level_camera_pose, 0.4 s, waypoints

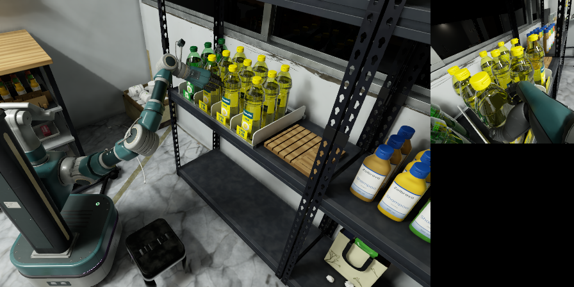R -11 541 1101, 41 59 70, 87 -1 -50, 67, tips 14 5 125, 20 88 125, 3 87 126, -13 83 122, -27 83 109. Base. Camera 1360, 1 64 77, 100 -1 0
R497635525541559570587499450067t500500500i500500500m500500500r500500500l500500500 B500500500

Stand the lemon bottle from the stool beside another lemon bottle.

R497636525541559570587499450085t501492500i501508500m501509500r501513500l500511498
